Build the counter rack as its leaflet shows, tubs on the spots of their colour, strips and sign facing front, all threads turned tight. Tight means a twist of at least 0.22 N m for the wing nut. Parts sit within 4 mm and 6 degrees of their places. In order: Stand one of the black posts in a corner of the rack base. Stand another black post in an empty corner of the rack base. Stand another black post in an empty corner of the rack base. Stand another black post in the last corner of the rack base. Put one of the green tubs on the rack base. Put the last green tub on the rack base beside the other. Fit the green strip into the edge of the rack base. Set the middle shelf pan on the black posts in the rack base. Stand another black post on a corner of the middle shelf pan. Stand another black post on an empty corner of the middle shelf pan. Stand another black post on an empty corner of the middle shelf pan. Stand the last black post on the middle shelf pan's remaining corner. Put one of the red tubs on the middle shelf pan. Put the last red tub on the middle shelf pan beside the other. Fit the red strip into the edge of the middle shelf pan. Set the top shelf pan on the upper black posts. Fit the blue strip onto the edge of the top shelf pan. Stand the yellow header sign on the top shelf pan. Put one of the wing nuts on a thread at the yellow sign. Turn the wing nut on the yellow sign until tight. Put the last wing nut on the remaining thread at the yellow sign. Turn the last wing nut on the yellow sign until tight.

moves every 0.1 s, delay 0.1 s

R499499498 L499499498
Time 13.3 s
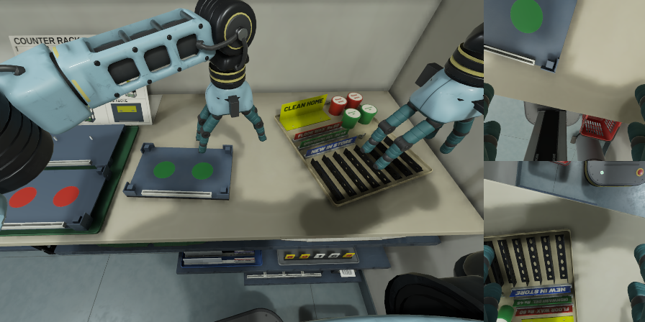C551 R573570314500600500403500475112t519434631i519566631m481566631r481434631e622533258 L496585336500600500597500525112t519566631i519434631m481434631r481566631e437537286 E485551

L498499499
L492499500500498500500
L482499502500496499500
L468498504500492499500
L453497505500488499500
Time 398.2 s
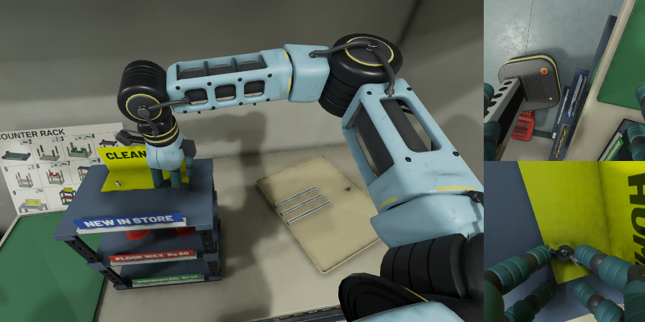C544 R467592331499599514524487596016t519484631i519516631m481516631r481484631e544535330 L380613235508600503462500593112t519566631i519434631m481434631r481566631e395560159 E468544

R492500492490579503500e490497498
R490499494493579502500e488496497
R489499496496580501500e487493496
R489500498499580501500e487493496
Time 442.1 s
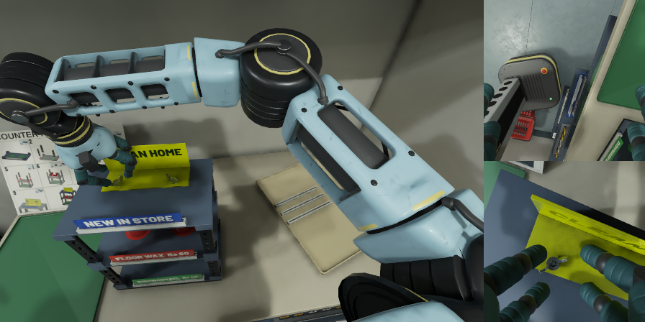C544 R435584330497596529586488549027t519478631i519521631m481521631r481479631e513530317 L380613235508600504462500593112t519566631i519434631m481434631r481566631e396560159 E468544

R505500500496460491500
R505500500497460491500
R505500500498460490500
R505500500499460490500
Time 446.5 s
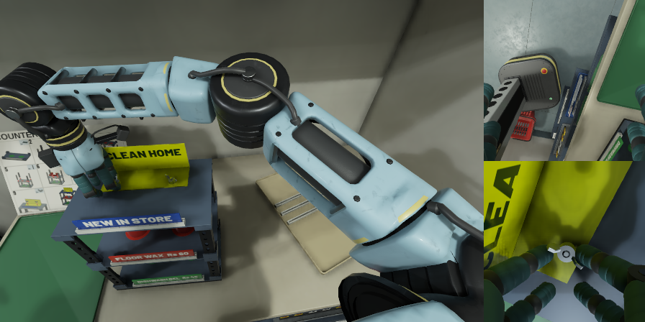C544 R428592328499599513540513409017t519484631i519516631m481516631r481484631e505535312 L380613235508600503462500593112t519566631i519434631m481434631r481566631e395560159 E468544

R501496503508524506500
R502496500497495499500
R502494496488466492500
R504492493485445489500i500498499
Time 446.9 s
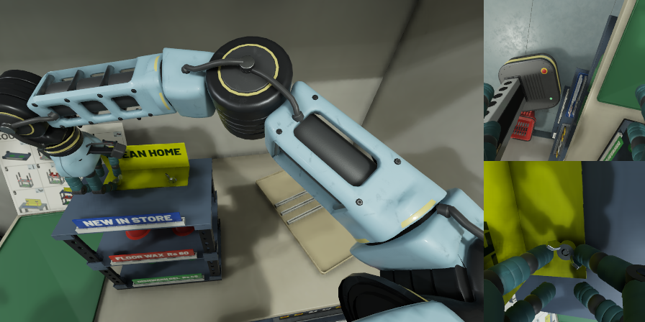C544 R427591330498597525502525403016t519484631i519516632m481516631r481484631e505531311 L380613235508600504462500593112t519566631i519434631m481434631r481566631e395560160 E468544

R506490491486431489500
R508490491487423491500i500499499
R511492491489419494500i500501500
R513494493491417496500
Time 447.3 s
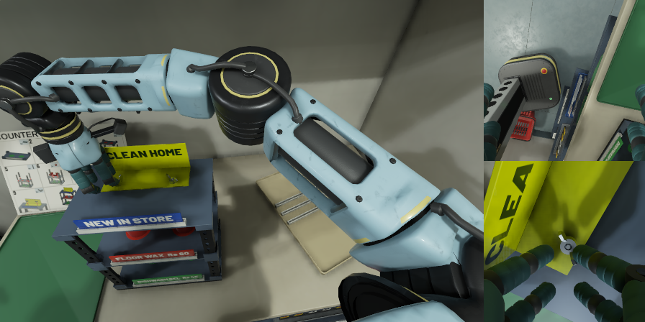C544 R428589327500600509561507421014t519484631i519514631m481516631r481484631e505534312 L380613235508600503462500593112t519566631i519434631m481434631r481566631e396560159 E468544

R515496495495417498500
R516498497498417499500
R515498500500417499500
R515499502503417499500
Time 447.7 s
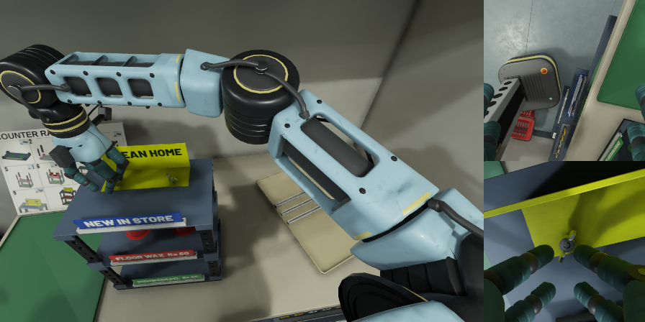C544 R432587325500600501600500496015t519484631i519515631m481516631r481484631e508535316 L380613235508600504462500593112t519566631i519434631m481434631r481566631e396560159 E468544

R514499505506417498500
R513499506509417497500
R510499508511418495500
R508500509514422493500e507494503
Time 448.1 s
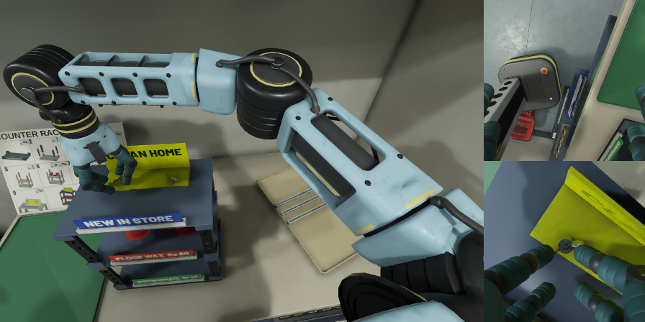C544 R436587327500600506567496574015t519484631i519515631m481516631r481484631e513536319 L380613235508600504463500593112t519566631i519434631m481434631r481566631e396560159 E468544

R506507508515434492500
R504514506514452493500
R503515502506482497500
R501512498496511502500
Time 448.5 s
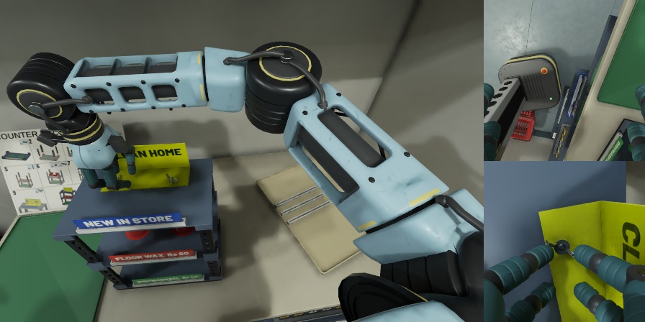C544 R437588330498598520500480598015t519484631i519515631m481516631r481484631e515534320 L380613235508600504462500593112t519566631i519434631m481434631r481566631e396560159 E468544

R500507494488540505500
R499504492485560507500
R497502491486572506500
R494501491487577505500
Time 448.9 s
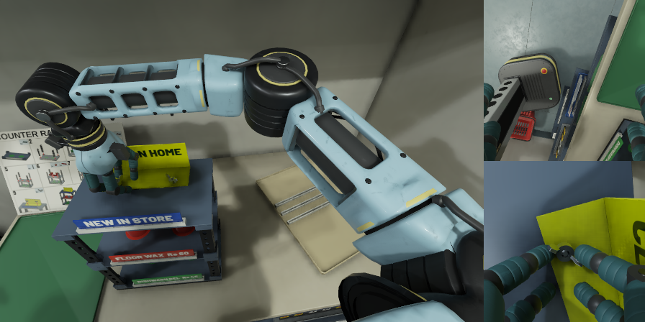C544 R437592329499599513524487596016t519484631i519516631m481516631r481484631e514537320 L380613235508600504462500593112t519566631i519434631m481434631r481566631e395560159 E468544

R492500492491579504500
R490500493493579502500
R489500495496579501500
R489500498498579501500
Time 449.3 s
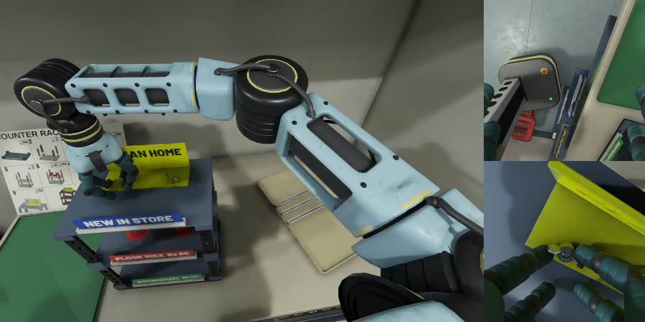C544 R434592326500600501592499540017t519484631i519517631m481516631r481484631e510538318 L380613235508600503462500593112t519566631i519434631m481434631r481566631e395560159 E468544

R489500500501580501500
R489500502504580502500
R491500504507580503500i500498499
R492499506509580505500e490492489
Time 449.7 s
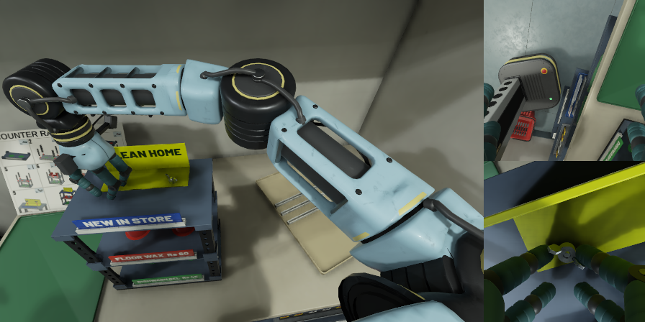C544 R430592326500600501595500468017t519484631i519517631m481516631r481484631e507538315 L380613235508600503462500593112t519566631i519434631m481434631r481566631e396560159 E468544

R494498508512579508500e494488490
R496498508514577511500e495485491
R498497508517567513500
R500496506517552513500
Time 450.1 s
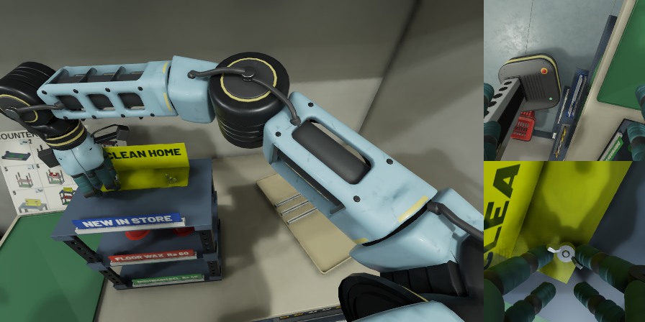C544 R428592328499599513540512409016t519484631i519516631m481516631r481484631e505535312 L380613235508600503462500593112t519566631i519434631m481434631r481566631e396560159 E468544

R501496502508524506500
R501496500497499500500
R501497499492488497500t500501499i500498500
R502498499493489497500
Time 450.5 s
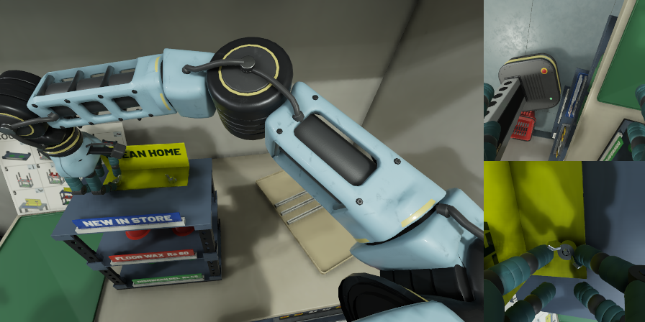C544 R427591330498597525502525403017t519484631i519516631m481516631r481484631e505531311 L380613235508600504462500593112t519566631i519434631m481434631r481566631e395560160 E468544

R502499499
Rt500499500
Rt500499501
hold
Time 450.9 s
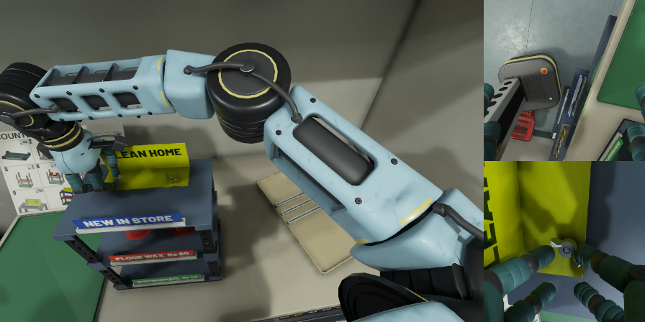C544 R427591330499598519511519403016t519485630i519517631m481516631r481484631e505533311 L380613235508600503462500593112t519566631i519434631m481434631r481566631e396560159 E468544

R502499499499496499500
R503496497496478496500
R504493494492456493500
R506491492489436492500
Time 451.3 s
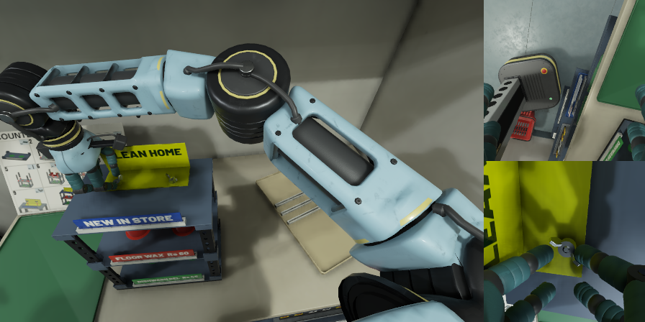C544 R427590329499598518516518403016t519484631i519516631m481516631r481484631e505533312 L380613235508600504462500593112t519566631i519434631m481434631r481566631e396560159 E468544

R508491491488425492500i500499500
R511492492489420494500i500501500
R513494493492418496500
R514496495495417498500
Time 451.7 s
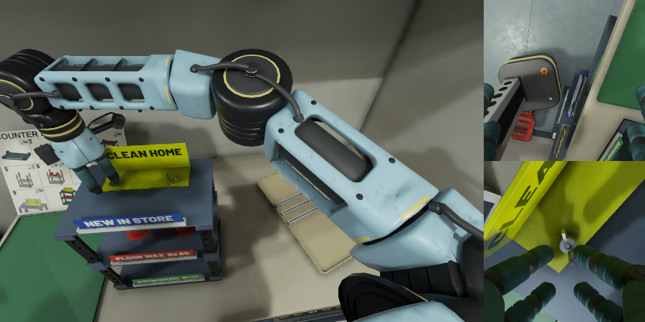C544 R429588327500600506577504436015t519484631i519515631m481516631r481484631e506535313 L380613235508600504462500593112t519566631i519434631m481434631r481566631e396560159 E468544

R515498497498417499500
R515498500500417499500
R515499502503417499500
R514499505506417498500
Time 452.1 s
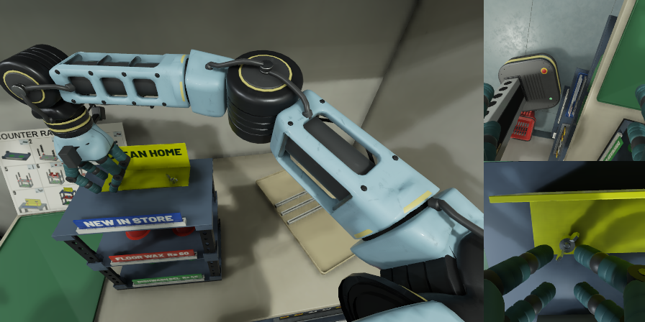C544 R433587326500600501598500518016t519484631i519516631m481516631r481484631e510536317 L380613235508600504462500593112t519566631i519434631m481434631r481566631e396560159 E468544

R513500506509417497500
R511499508512418494500
R509500509514422492500
R506507508515434492500e505495502
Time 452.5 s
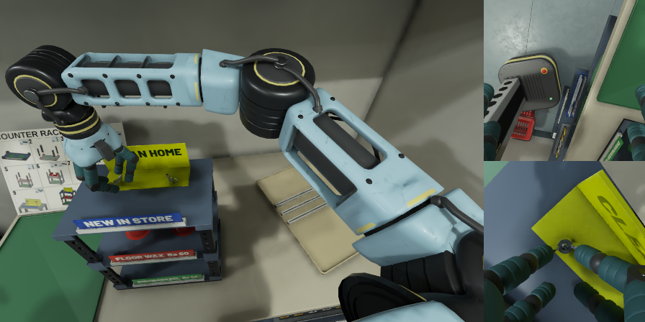C544 R436587328499599510540491591016t519484631i519516631m481516631r481484631e514536320 L380613235508600504462500593112t519566631i519434631m481434631r481566631e396560159 E468544

R503514505514452493500
R502515501506482497500
R502511498496511502500
R500506495488540506500
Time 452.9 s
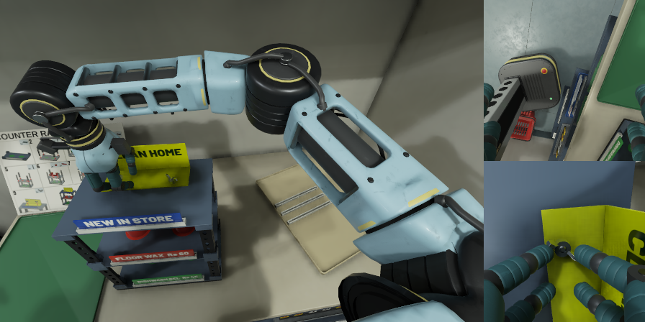C544 R437591330498598522494478597016t519484631i519516631m481516631r481484631e515536320 L380613235508600504462500593112t519566631i519434631m481434631r481566631e396560159 E468544

R499503493485560508500
R497502491485572507500
R494501491487577505500
R492501492490578503500
